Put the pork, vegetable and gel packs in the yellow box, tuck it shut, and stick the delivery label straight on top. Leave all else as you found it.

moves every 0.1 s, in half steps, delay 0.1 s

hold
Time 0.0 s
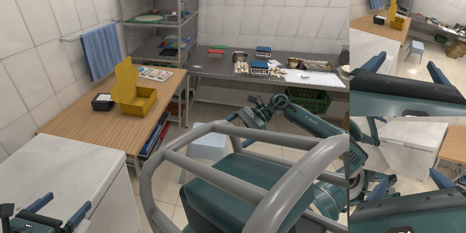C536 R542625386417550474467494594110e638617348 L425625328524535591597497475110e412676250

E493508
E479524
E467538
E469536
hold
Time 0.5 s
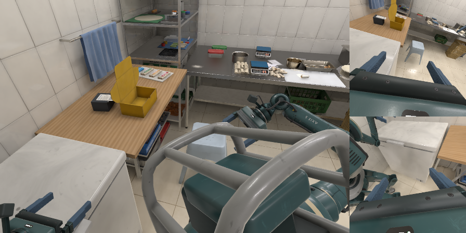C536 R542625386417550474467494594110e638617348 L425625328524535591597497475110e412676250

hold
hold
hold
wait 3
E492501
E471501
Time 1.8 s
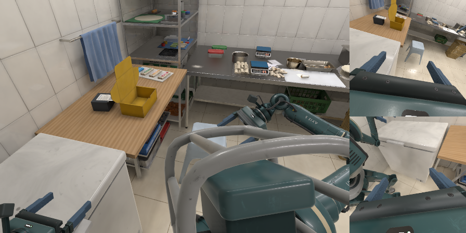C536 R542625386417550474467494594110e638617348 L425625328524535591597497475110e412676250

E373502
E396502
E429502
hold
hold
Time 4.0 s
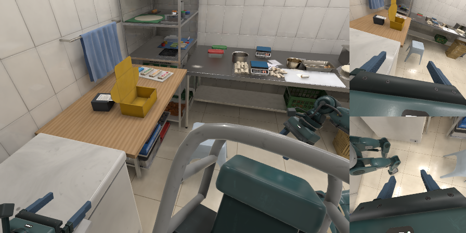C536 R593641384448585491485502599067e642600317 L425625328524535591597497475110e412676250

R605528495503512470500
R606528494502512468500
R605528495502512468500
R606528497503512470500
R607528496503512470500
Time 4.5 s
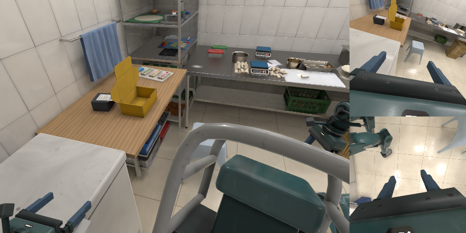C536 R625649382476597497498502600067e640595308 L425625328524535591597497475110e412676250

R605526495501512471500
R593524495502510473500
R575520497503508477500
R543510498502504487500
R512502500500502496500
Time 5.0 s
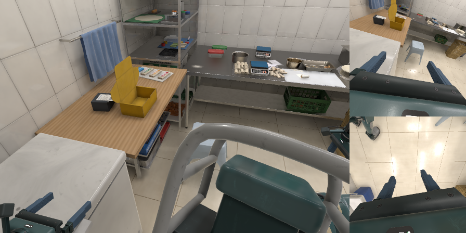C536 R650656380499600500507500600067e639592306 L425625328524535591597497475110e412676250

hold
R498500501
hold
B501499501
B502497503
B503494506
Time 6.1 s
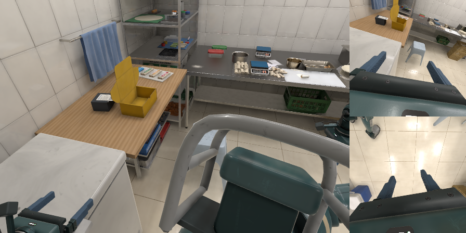C536 R649655390500600500504500600067e641592316 L425625329521535591598497479110e416676251

B513482520
B514480522
B515477524
B516475526
B517474528
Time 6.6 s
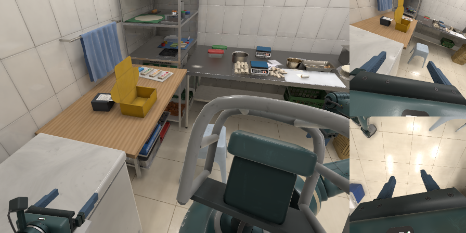C536 R646655411500600500496500600067e643592337 L427625333513535593599497487110e424676254

B518473530
B519471531
B520469532
B522468534
B523467536
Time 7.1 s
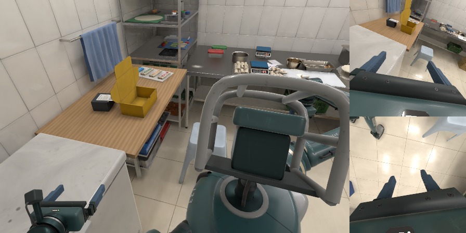C536 R638655438500600500486500599067e643592367 L429625337504535594600497497110e435676260

B523465537
B524465538
B525464539
B525463540
B525462540
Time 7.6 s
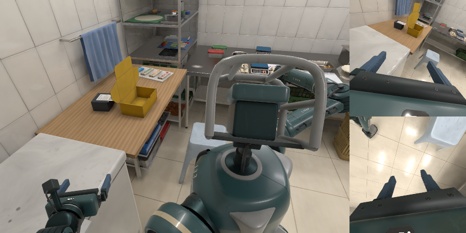C536 R622656477500600500470500595067e639592404 L431625345489535593599497513110e448676268

B525462541
B526462541
B526462541
B527462542
B526462542
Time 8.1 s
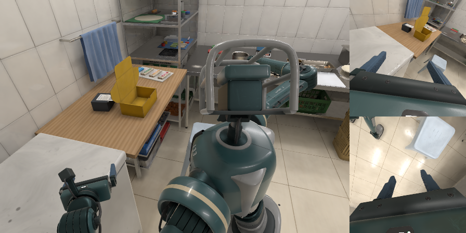C536 R600656513500600500456500590067e628592444 L432625353474535590596497528110e461676279

B526462541
B526462540
B526462540
B525463540
B524463540
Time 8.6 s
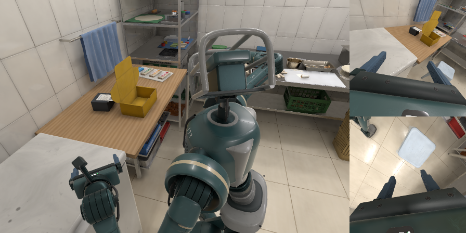C536 R571656546500600500442500581067e610592481 L432625360460535585590497543110e472676293

B524464539
B523466537
B523467535
B522468535
B521469534
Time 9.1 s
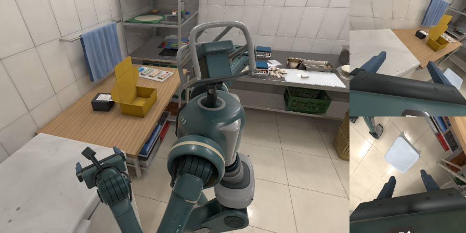C536 R542656571500600500431500572067e589592513 L431625367448535578583497556110e480676306

B519470532
B518471530
B518474528
B517476526
B515477524
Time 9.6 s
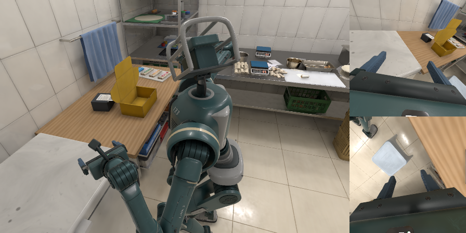C536 R514656589500600500422500563067e568592537 L429625373439535571575497566110e485676318

B513479522
B512481520
B511483518
B510485516
B509487514
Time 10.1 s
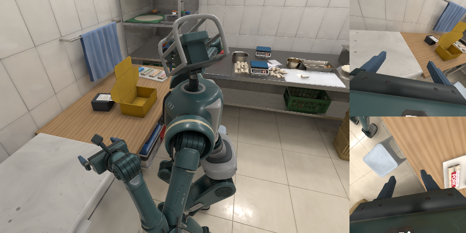C536 R494656598500600500417500556067e553592552 L427625377434535566570497572110e488676327

B507489512
B505491509
B504494507
B503496504
hold
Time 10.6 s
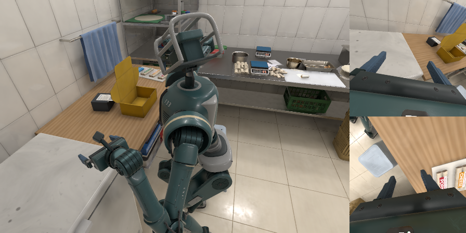C536 R484656603500600500415500553067e544592559 L426625378431535563567497575110e489676331

hold
hold
hold
hold
R494506522504500498500
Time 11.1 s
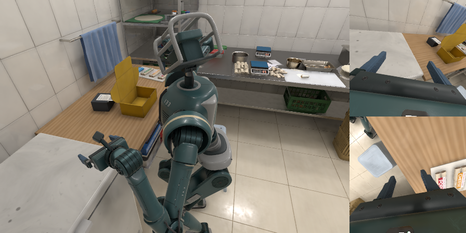C536 R483656603500600500415500553067e544592559 L426625378431535563566497575110e489676331

R488512547507498497500
R482518568510498495500
R479522581511498493500
R477524587514498492500
R477524587514498492500
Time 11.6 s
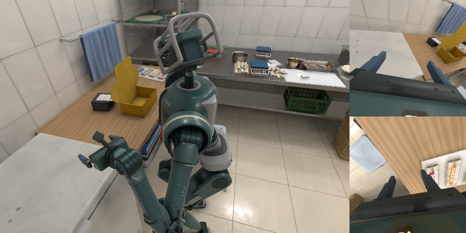C536 R479660619505600507414500551067e534595565 L426625378431535563566497575110e489676331

R477522587514496492500
R476522589514496492500
R476522589516498493500
R477522587515498495500
R481518573513498494500
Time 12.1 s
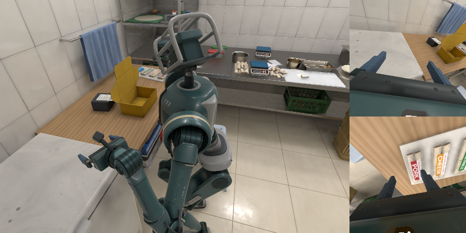C536 R473666643511597520413500549067e516604574 L426625378431535563566497575110e489676331

R485514554510498495500
R493508531
hold
hold
hold
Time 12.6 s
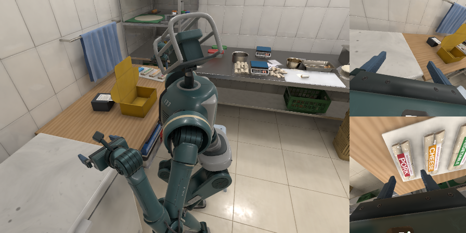C536 R470669653514596525412500548067e505614577 L426625378431535563566497575110e489676331

R504524505
R510548511
R507558511500498500500
R505556508
R504546505
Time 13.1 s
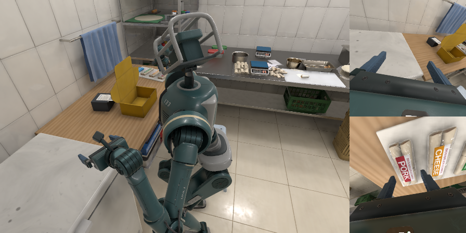C536 R472679655514596526412500547067e504616577 L426625379431535563566497575110e489676331

R501536503
R500520500
hold
hold
R500500500500500500479
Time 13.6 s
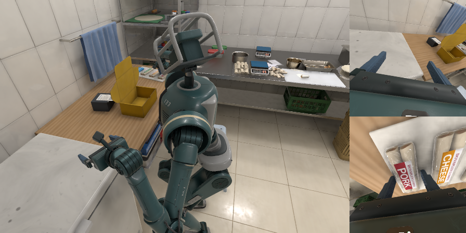C536 R472685655514596526412500547067e502619577 L426625378431535563566497575110e489676331

hold
hold
hold
R498496499
R500480500
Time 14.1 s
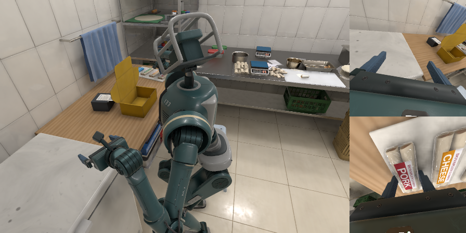C536 R472685655514596526412500547054e502619577 L426625378431535563566497575110e489676331

R499462497
R495446478500498500500
R486440454500496500500e547446492
R480442429500494500500e558440486
R476452413500494500500
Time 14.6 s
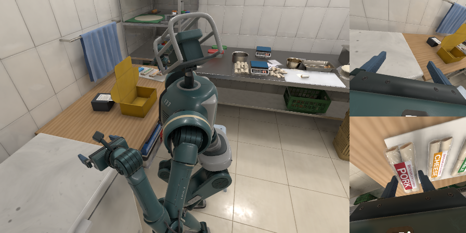C536 R470673648513596527411500545054e508611576 L426625378431535563566497575110e489676331

R475460403498494499500
R473466399498494499500
R474472397
R474474397499498502500
R474476397499496502500
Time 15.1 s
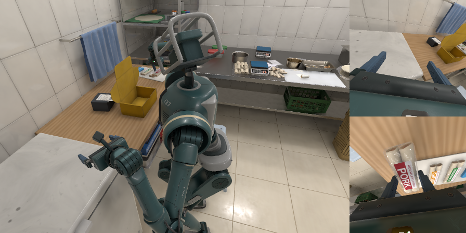C536 R463663621512595527409500541054e520596571 L426625379431535563566497575110e489676331

R474478397e512486491
R471482398498498499500
R471486398
R469490397500496500500
R467494397
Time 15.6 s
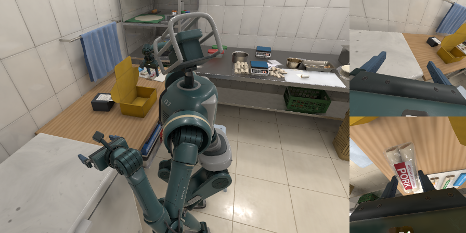C536 R455658593511595528408500539054e523592568 L426625379431535563566497575110e489676331

R465498396497496501500
R462502397497494501500
R461506399498492499500e444546527
R461508403498492499500
R469508427
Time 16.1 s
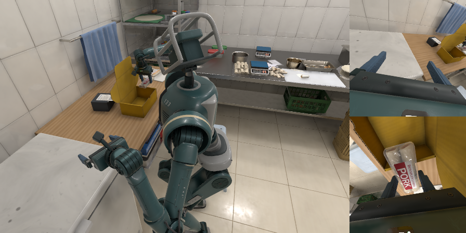C536 R445658565510595528406500533054e513597572 L426625378431535563566497575110e489676331

R481506451499498502500
R485504463e460550508
R486504466500498500500e465530504
R486504466e467494496
R484502457500496500500e469444486
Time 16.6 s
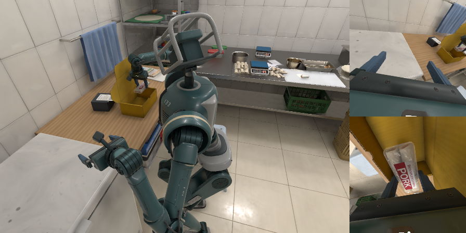C536 R440660552509596528405500531054e500611576 L426625379431535563566497575110e489676331

R477502446500494500500
R480504452
R490504475497498501500
hold
hold
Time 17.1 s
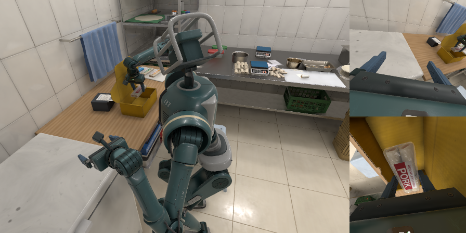C536 R436661543509596528404500528054e491596571 L426625378431535563566497575110e489676331

hold
R501524498
R502552497
R501570494
R502576492
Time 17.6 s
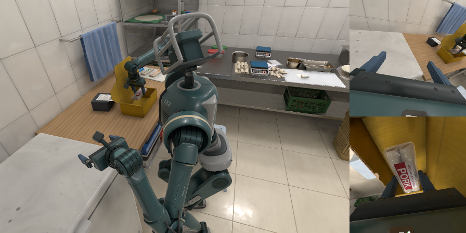C536 R437668542509596528404500528054e490597572 L426625379431535563566497575110e489676331

R502578492
R501572494
R500552496
R501530498499500502513
R500514500
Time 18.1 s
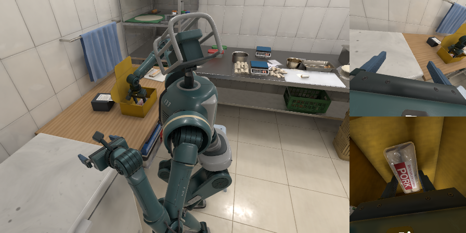C536 R437686541509596528404500528054e482599570 L426625378431535563566497575110e489676331

R500506500500500500500
hold
hold
hold
R500482500
R502460501500500500523
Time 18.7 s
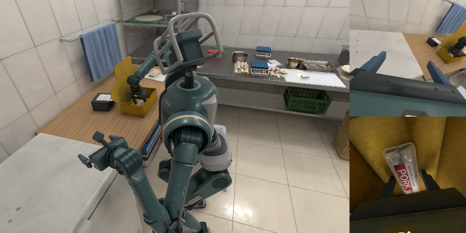C536 R437688541508596528404500528067e482599570 L426625378431535563566497575110e489676331

R504440512502506504500e539506512
R507426528507514507500e551514517
R512420545513522510500e557524518
R517420557516526512500e558528517
R518436558514526511500e552504506
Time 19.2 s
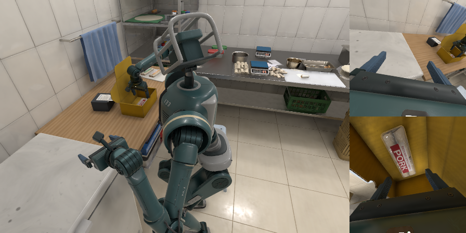C536 R438673545506595531406495535090e493602574 L426625379431535563566497575110e489676331

R519454556513522510500e551466494
R521462557514520508500e551450486
R525470562512526515500e558450482
R527480571511536523500
R534486579513540529500
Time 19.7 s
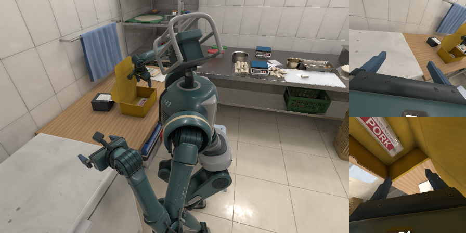C536 R444658562504591542420478555090e508595572 L426625378431535563566497575110e489676331

R537494586513540529500
R540500592512542531500
R540502595512542531500
R542504596513540529500
R544504597514540530500
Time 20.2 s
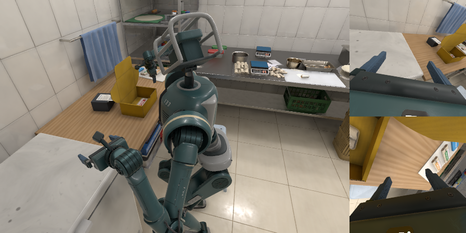C536 R454657586497585552457452576090e527586564 L426625378431535563566497575110e489676331

R545504595514540530500
R544504597512540531500
R540504595512540531500
R539506597513540529500
R533508595513540529500
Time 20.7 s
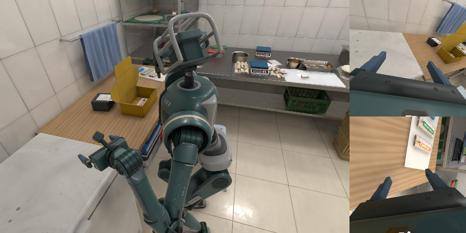C536 R467658613497577563504437577090e536587561 L426625378431535563566497575110e489676331

R524510595512540531500
R513512586509540531500
R507512572507540530500
R500512561506540532500
R495514558505540534500
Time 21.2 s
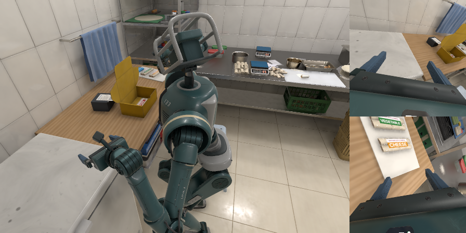C536 R473661637502571571549438561090e534594565 L426625379431535563566497575110e489676331

R493514557502540534500
R492516556502538534500
R487518555503538533500
R484518556503540533500e460546523
R484518556502540534500
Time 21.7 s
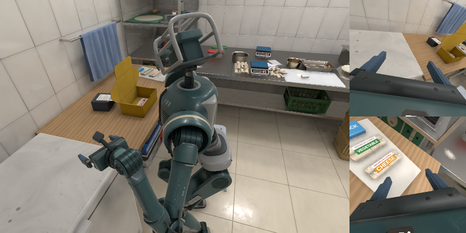C536 R471665654507569572585458533090e526604572 L426625378431535563566497575110e489676331

R484518556502538534500
R484518556503538533500
R483518555503538533500
R484518549503534530500
R488514539501528524500
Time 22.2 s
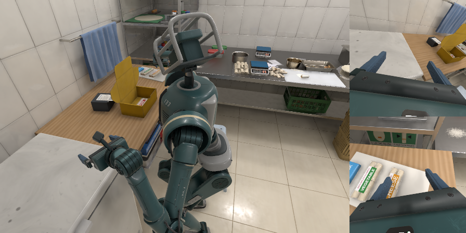C536 R467670669511570570599488496090e511616577 L426625378431535563566497575110e489676331

R493508524502518515500
R496504510
R499500502
hold
hold
B502500507
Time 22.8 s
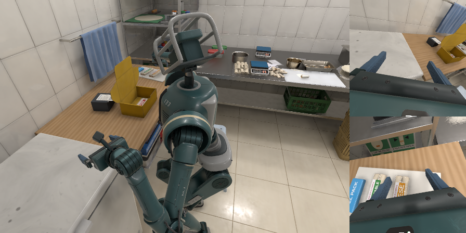C536 R466672675512571570598500482090e503621577 L426625378431535563566497575110e489676331

B507499523
B513499538
B515499543
B512499535
B506499518
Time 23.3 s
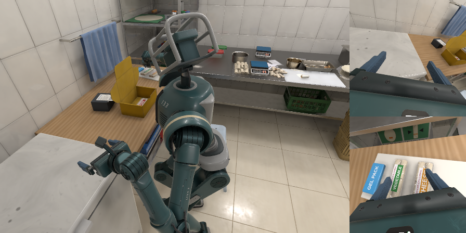C536 R438672669505571570600500492090e485621575 L428625370425535556559497581110e495676329

hold
hold
hold
hold
hold
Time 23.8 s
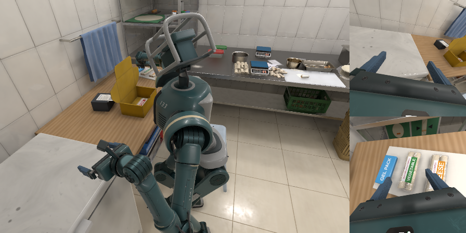C536 R430672667503571571600500495090e480621575 L429625367423535554556497583110e497676329

R495518506497504500497
R490534512494508501500
R487544510494506501500
R494542508497504500500
R499534507498502499500
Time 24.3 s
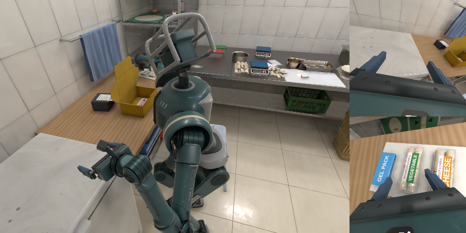C536 R428679669506573568600501491087e471626573 L429625367423535554556497583110e497676329

R499528504
R499516502
hold
hold
R500500500500500500460
R500500500500500500460
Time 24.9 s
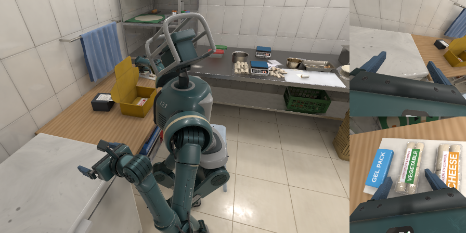C536 R428684670507573568600500490087e465631570 L429625367423535554556497583110e497676329

R500500500500500500460
R500500500500500500468
hold
hold
hold
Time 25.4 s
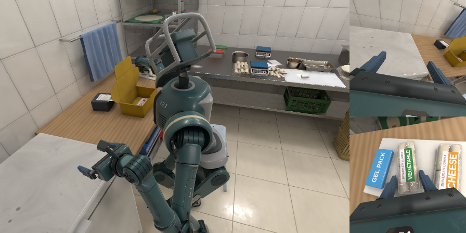C536 R428684670507573568600500490055e465631570 L429625367423535554556497583110e497676329

hold
R498500499
R495490491
R491478482500498500500
R493472471502490501500
R491476457502478501500
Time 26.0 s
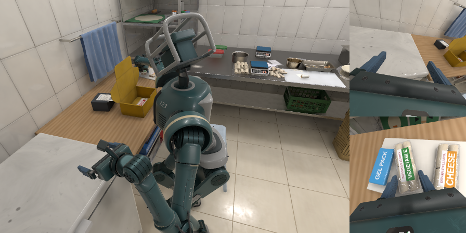C536 R426681667506573568600500492054e469628572 L429625367423535554556497583110e497676329

R493484448500470500500
R494492444500466500500
R497496443500466500500
R500496443500466500500
R500496443500464500500
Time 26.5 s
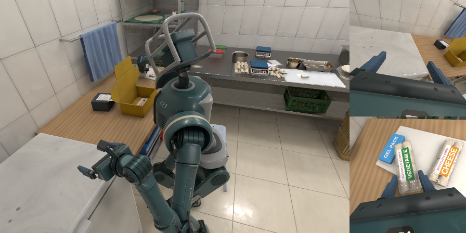C536 R425679652486573567598500521054e489614575 L429625367423535554556497583110e497676329

R502500440500464500500e553470491
R509504428500466500500e558472488
R517506416500468500500
R523510408501468498500
R527516409501468498500
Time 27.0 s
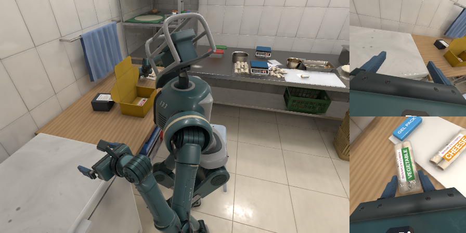C536 R427679634467573560588500548054e505604572 L429625367423535554556497583110e497676329

R527520422500474500500
R525520438499482502500
R520522459500490500500
R514520480500496500526
R508512493
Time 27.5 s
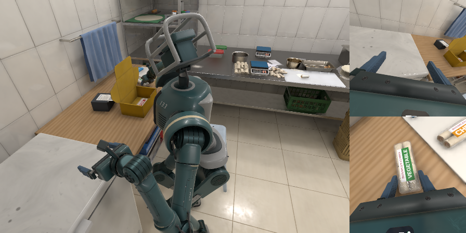C536 R434684615456573552576500565054e518602567 L429625367423535554556497583110e497676329

hold
hold
hold
hold
R500498500
R500482500
